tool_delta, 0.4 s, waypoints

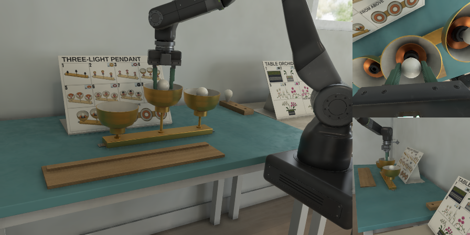R -33 221 1107, 0 100 0, 99 0 16, 45. Base. Camera 416, 2 29 96, 100 -6 0

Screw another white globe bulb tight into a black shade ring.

R500500500500500502496 B500500500
